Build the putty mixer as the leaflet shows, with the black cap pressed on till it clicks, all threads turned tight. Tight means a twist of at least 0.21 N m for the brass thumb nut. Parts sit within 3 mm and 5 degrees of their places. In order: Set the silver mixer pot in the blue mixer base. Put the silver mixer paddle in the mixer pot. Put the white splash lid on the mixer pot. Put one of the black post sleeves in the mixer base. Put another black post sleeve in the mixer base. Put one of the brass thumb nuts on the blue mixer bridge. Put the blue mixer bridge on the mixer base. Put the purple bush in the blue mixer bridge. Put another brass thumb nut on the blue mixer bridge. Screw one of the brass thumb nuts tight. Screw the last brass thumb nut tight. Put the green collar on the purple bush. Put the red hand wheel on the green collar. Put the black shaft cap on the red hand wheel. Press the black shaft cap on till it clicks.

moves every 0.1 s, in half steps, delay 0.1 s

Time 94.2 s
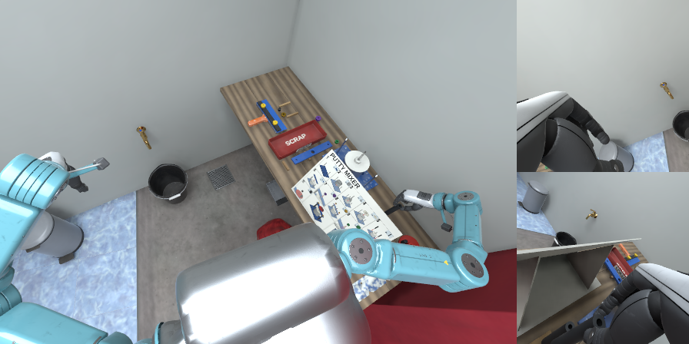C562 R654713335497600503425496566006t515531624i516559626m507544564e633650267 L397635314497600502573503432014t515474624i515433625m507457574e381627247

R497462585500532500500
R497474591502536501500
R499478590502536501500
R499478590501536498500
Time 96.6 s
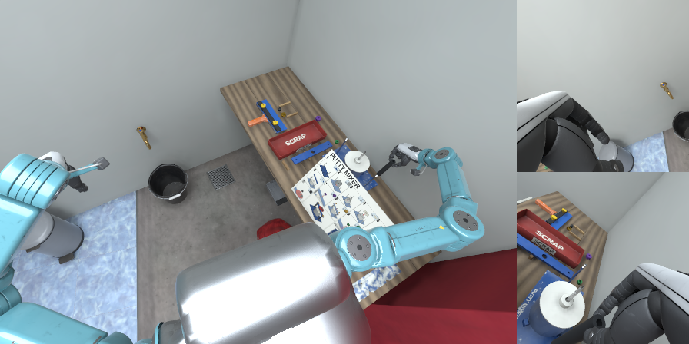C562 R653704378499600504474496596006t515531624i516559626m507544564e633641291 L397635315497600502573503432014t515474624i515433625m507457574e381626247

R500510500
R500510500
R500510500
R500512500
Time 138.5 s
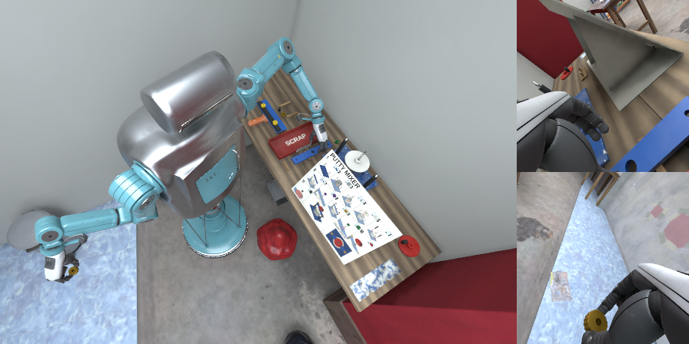C562 R343747274500600500478500403013t516527624i515565625m507545563e402728328 L590752427501600498448502585054t515488624i521419625m504419625e532660479

Le477530508
Le480534505
Le477534505
Le473542504
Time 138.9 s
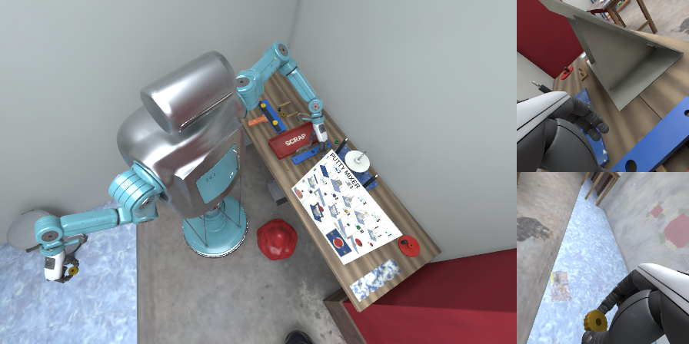C562 R342747275500600500478500403013t516527624i515565625m507545563e402728328 L590752427501600498448502585054t515488624i521419625m504419625e528666481

Le470552501
Le468558498
Le469558494
Le470560490
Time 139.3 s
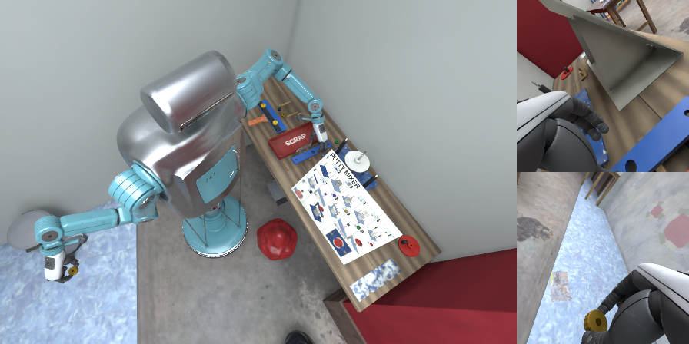C562 R342747275500600500478500403013t516527624i515565625m507545563e402728328 L590752427501600498448502585054t515488624i521419625m504419625e522676481

Le471564484
Lt500499500i500501500m500501500e471568478
L504512504500498503500t500496500i500502500e475590457
L508534506496500510500t501488499i500508500m500504500e488602436
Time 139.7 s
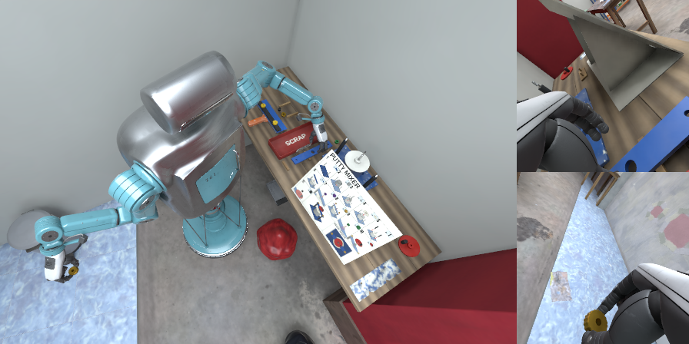C562 R342747275500600500478500403013t516527624i515565625m507545563e402728328 L590752427501600498448502585054t515488624i521419625m504419625e516689478

L508550503493500513500t500496500i500503500m500502500e501590429
L506556500496500510500t500502500i500499500m500501500e504568438
L501554499i500497500m500499500e501548452
L499548499e498536463
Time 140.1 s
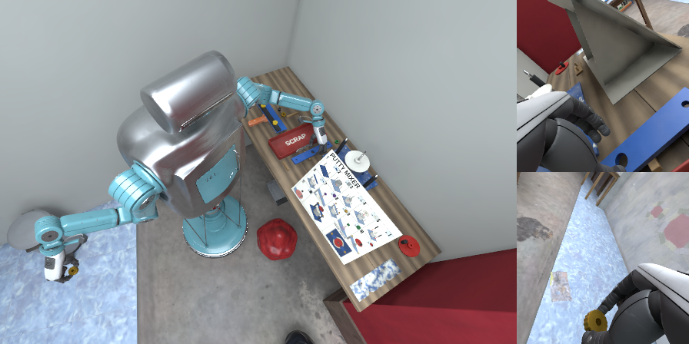C562 R343747274500600500478500403013t516527624i515565625m507545563e402728328 L591760427494600494447502585045t515482624i521423625m504421625e515707465

L500534500e499522476
hold
hold
Rt500515495
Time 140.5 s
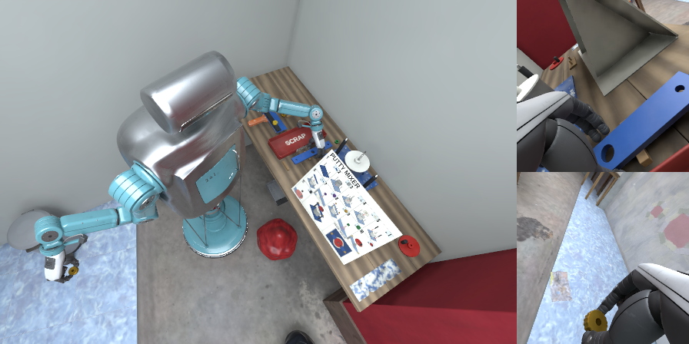C562 R343747274500600500478500403013t516527624i515565625m507545563e402728328 L591768427494600495447501585050t515485624i521421625m504421625e514712459

hold
Lt500496500i500503500m500504500
Lt500494500i500505500m500505500
Li500505500m500505500
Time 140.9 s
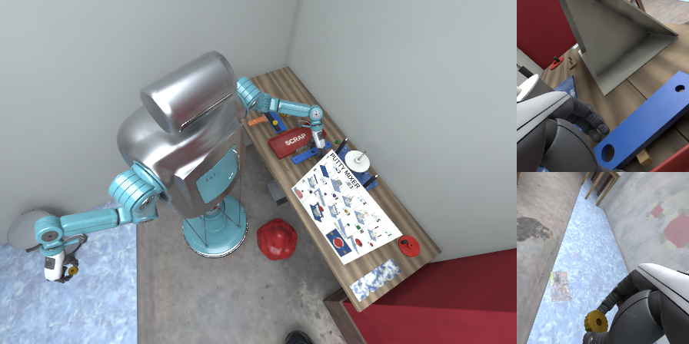C562 R342747274500600500478500403013t514527624i515565625m507545563e402728328 L591768427494600495447501585049t515485624i521421625m504421625e514712459

Lt500496500i500505500m500505500
L500500500t500501500i500505500m500505500
Li500505500m500505500
Lt500499500i500501500m500501500
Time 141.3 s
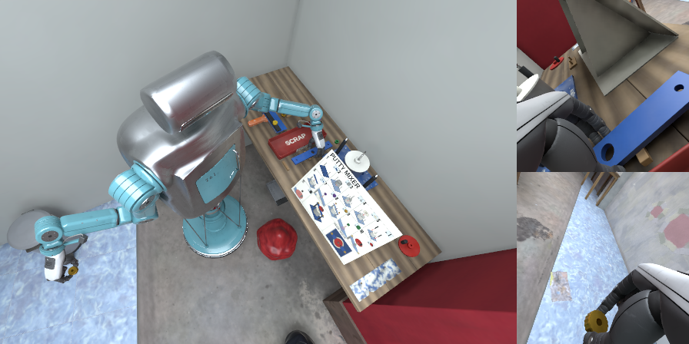C562 R342747274500600500478500403013t514527624i515565625m507545563e402728328 L591767427494600495447501585039t515481624i521427625m504427626e514712460

Lt501482496i500508498m500504498
Rt503515496 Lt503467490i499516495m500508497
Lt504460486i499523493m500512496
Lt504463487
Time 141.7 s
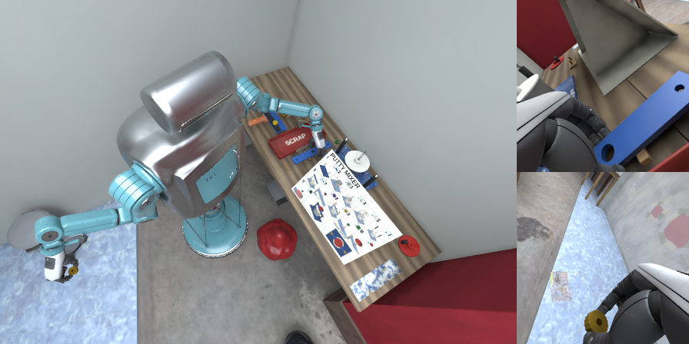C562 R342747275500600500478500403013t514527624i515565625m507545563e402728328 L591768427494600495447501585035t515479624i521429625m504429625e514712460

Lt504462486i499525492m501514495
L500500500
hold
hold
L501476501e501484518
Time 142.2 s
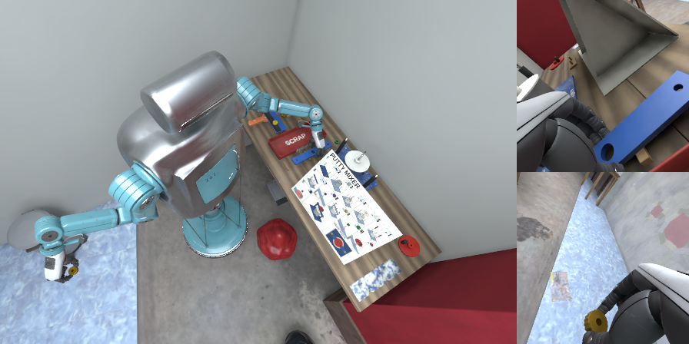C562 R342747274500600500478500403013t515527624i515565625m507545563e402728328 L591768427494600495447501585034t515478624i521429625m504429625e514712460

L504448501500498500500e505464540
L513416504500490500500e510440557
L521398505500482500500e513432557
L531390506501476499500e519426551
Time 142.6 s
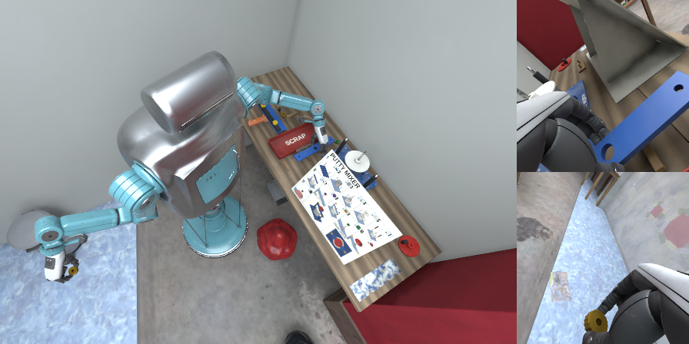C562 R343747275500600500478500403013t515527624i515565625m507545563e402728328 L593756428494600495443501582034t515478624i521430625m505429625e515706466

L537390509501472499500e519438537
L539390509500470497500e521454522
L538390508499470499500
L535390508500470500500e529446519
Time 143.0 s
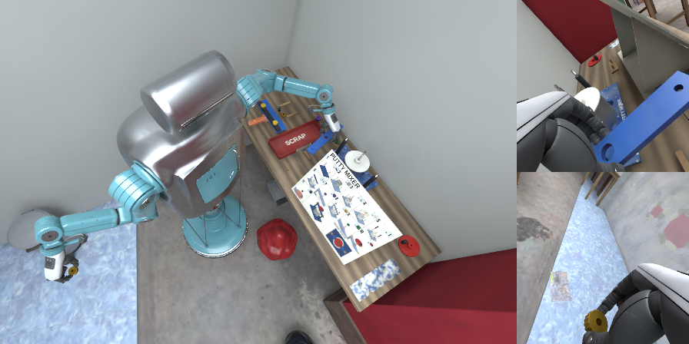C562 R342747275500600500478500403013t515527624i515565625m507545563e402728328 L600733430497600494428502570034t515478624i521430625m505429625e519693474

L537392506501470499500
L541400505501468499500
L544414505501466499500
L547448505501462499500e534452501
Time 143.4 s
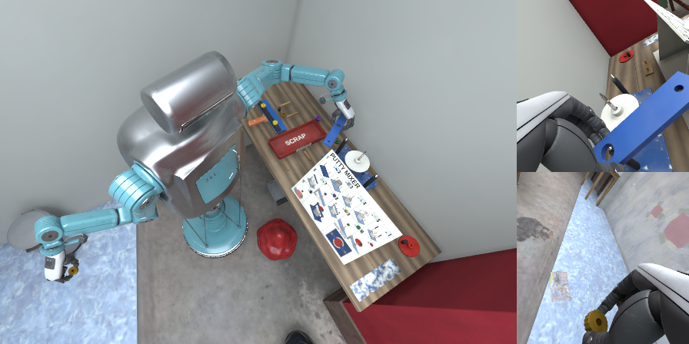C562 R343747275500600500478500403013t515527624i515565625m507545563e402728328 L608712431498600494415502552034t515478624i521430625m505429625e525682477

L547480502501460499500e530456499
L547498499501460499500e530458496
L547504499501460499500e533450494
L547506497503460500500e537442489
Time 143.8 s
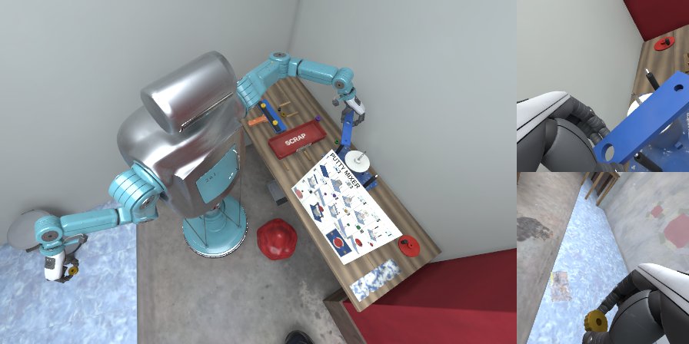C562 R343747275500600500478500403013t515527624i515565625m507545563e402728328 L618708431500600495403501526034t515478624i521430625m505429625e532673477

L547508491503460500500e546438481
L544508485501460499500e549442475
L544508480501460499500
L544508474501460499500
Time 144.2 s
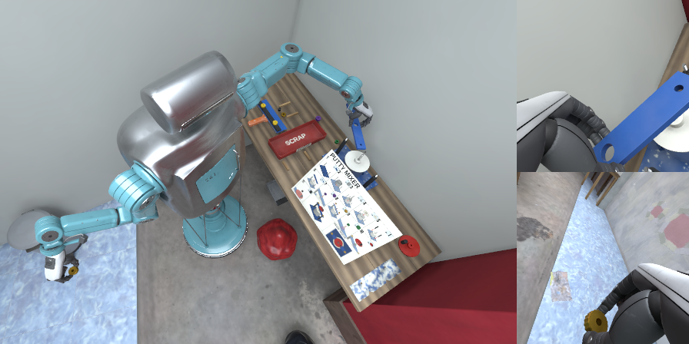C562 R343747274500600501478500403013t515527624i515565625m507545563e402728328 L628710429501600497400501498034t515478624i521430625m505429625e541661473

L543510467501460499500
L539514451503460500500
L535516436503462500500e567470416
L526518417503466500500e564480408
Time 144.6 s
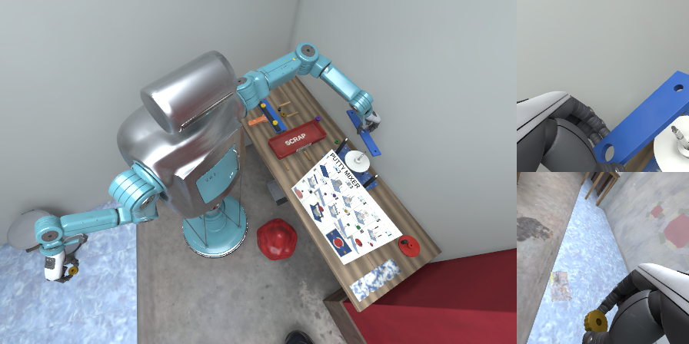C562 R343747275500600500478500403013t515527624i515565625m507545563e402728328 L637713421502600499405501470034t515478624i521430625m505429625e554652461

L516520410501472499500
L507522421500482500500
L501522446500490500500
L499514473
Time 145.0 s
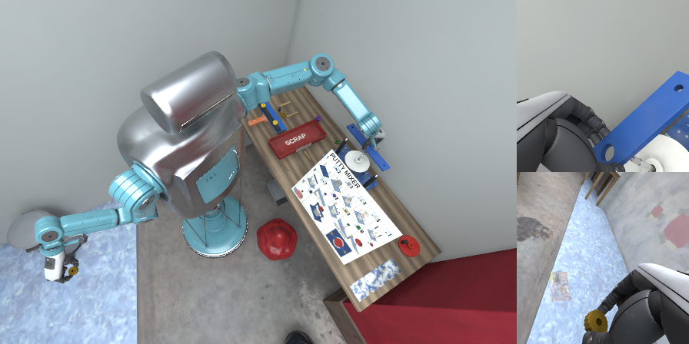C562 R343747274500600501478500403013t515527624i515565625m507545563e402728328 L640718405501600501411502454034t515478624i521430625m505429625e565649443

hold
hold
hold
hold
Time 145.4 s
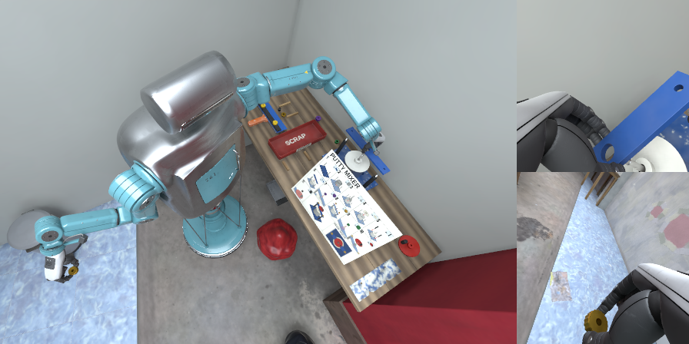C562 R343747274500600500478500403013t515527624i515565625m507545563e402728328 L640719403502600501412502453034t515478624i521430625m505429625e566650440

hold
L501502501
L501508501
L501510501
L500510500
L501510499
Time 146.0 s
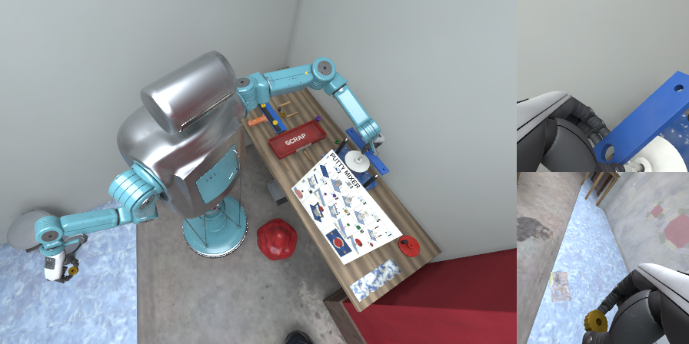C562 R343747274500600500478500403013t515527624i515565625m507545563e402728328 L640721403502600501412502453034t515478624i521430625m505429625e566650439

L500510500
L500510500
L500510500
L500510500
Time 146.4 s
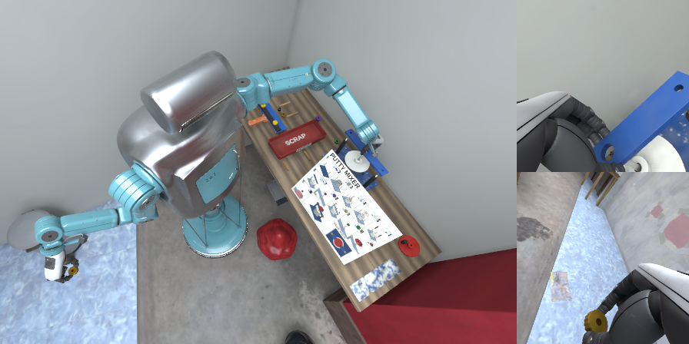C562 R343747274500600500478500403013t515527624i515565625m507545563e402728328 L640723403502600501412502453034t515478624i521430625m505429625e566651439

L500510500
L500510500
L500510500
L499510499
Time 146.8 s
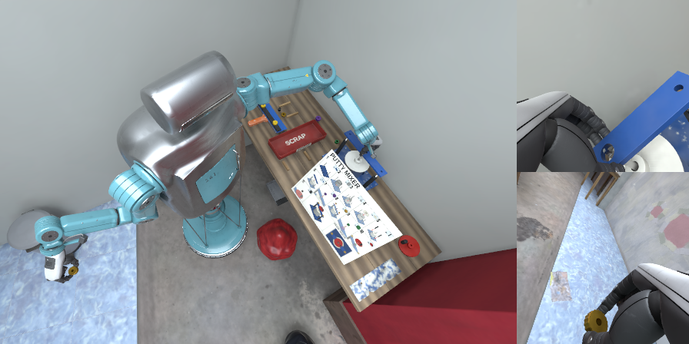C562 R343747274500600500478500403013t515527624i515565625m507545563e402728328 L640726403502600501412502453034t515478624i521430625m505429625e567652438

L499510499
L500510500
L500510500
L500510500
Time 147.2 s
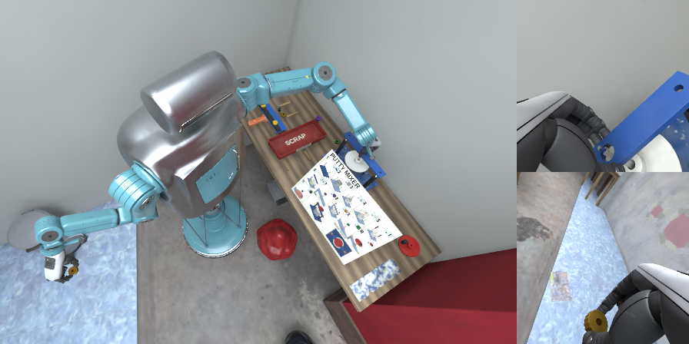C562 R343747274500600500478500403013t515527624i515565625m507545563e402728328 L640728403502600501412502453034t515478624i521430625m505429625e567653438

L500510500
L500510500
L500510500
L499510501
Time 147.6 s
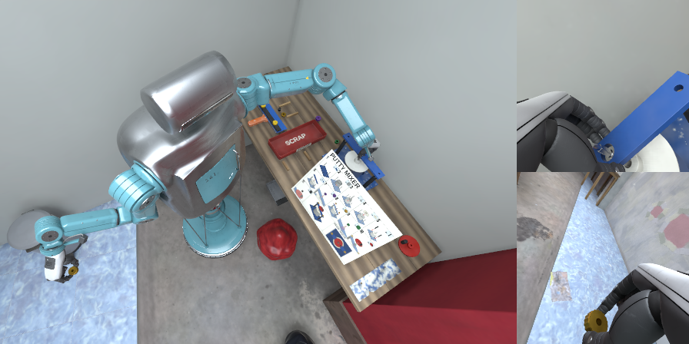C562 R343747274500600500478500403013t515527624i515565625m507545563e402728328 L640731403502600501412502453034t515478624i521430625m505429625e567654437

L499510501
L500510500
L500510500
Rt503515496 L499510499
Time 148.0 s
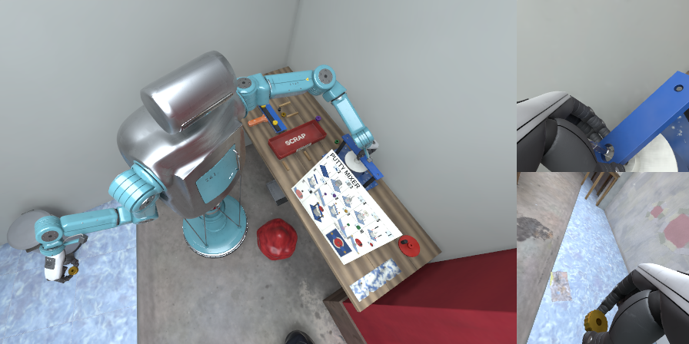C562 R343747275500600500478500403013t515527624i515565625m507545563e402728328 L640733403502600501412502453034t515478624i521430625m505429625e567655436

L499510499
L500510500
L500510500
L500510500t503462486m500513496
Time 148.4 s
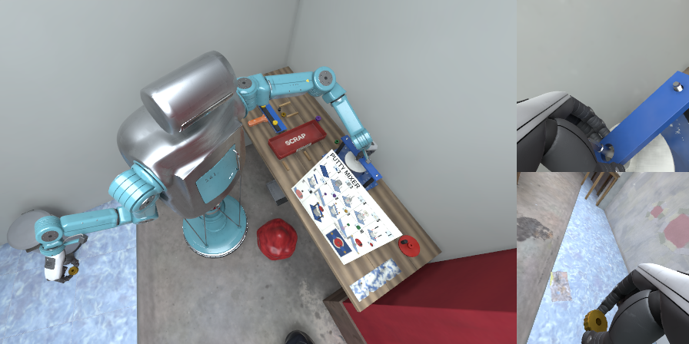C562 R343747274500600500478500403013t516527624i515565625m507545563e402728328 L640736403502600501412502453034t515478624i521430625m505429625e568656436

L500510500
L500510500
L500508500
L500504500
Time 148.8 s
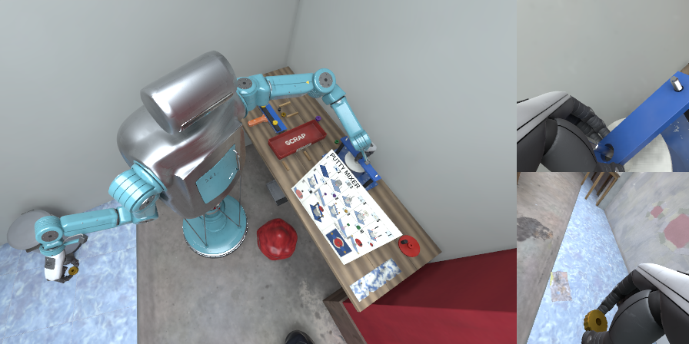C562 R342747274500600500478500403013t516527624i515565625m507545563e402728328 L640738403502600501412502453034t515478624i520430625m504429625e568658435

L500498500
hold
hold
hold
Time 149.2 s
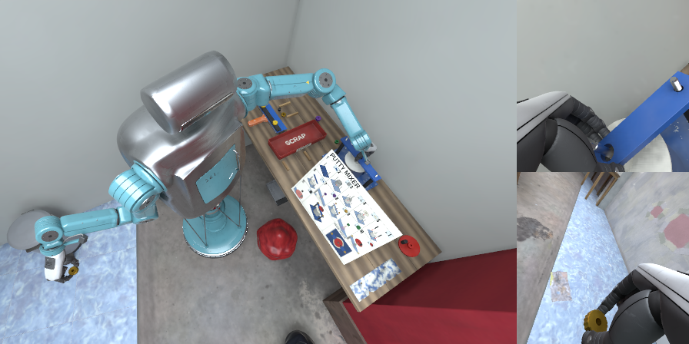C562 R343747274500600500478500403013t516527624i515565625m507545563e402728328 L640738403502600501412502453034t515478624i520430625m504429625e568658435

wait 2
L499500501t502469490i500520494m500511497
Lt501488498i500508499m500504499
Lt500501500i500499500m500499500
Lt500501500
Lt500501500i500498500m500498500
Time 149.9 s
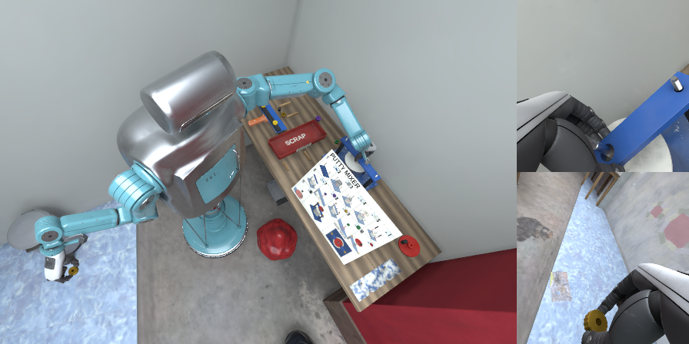C562 R342747274500600500478500403013t516527624i515565625m507545563e402728328 L640738403502600501412502453036t515479624i521429626m504428626e568658435

Lt500501500i500498500m500498500
Lt500505500i500495500m500495500
Lt500510500i500490500m500490500
Lt500508500i500492500m500493500
Lt500504500i500496500
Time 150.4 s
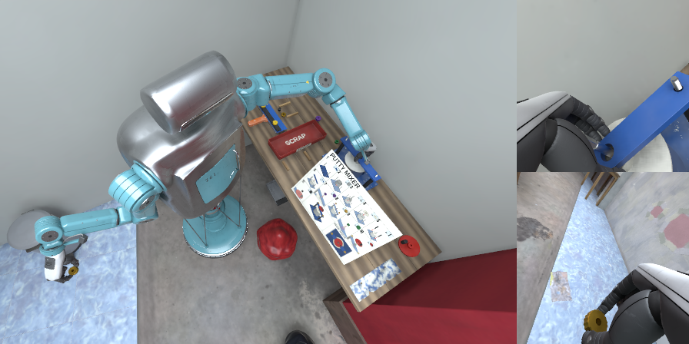C562 R342747274500600500478500403013t516527624i515565625m507545563e402728328 L640738403502600501412502453048t515485625i521422626m504422626e568658435

hold
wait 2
Rt501515496
hold
hold
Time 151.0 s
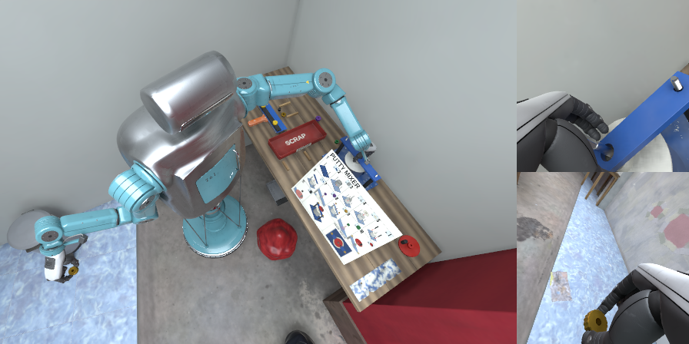C562 R342747274500600500478500403013t516527624i515565625m507545563e402728328 L640738403502600501412502453056t515489625i521418626m504418626e568658435

hold
hold
L500498500
L500484500
L500464500
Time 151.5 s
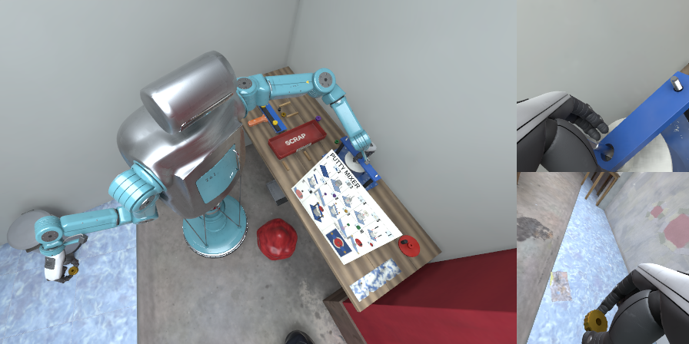C562 R342747274500600500478500403013t516527624i515565625m507545563e402728328 L640738403502600501412502453056t515489625i521418626m504418626e568658435

L500444500
L500432500
L500432500
L500440500
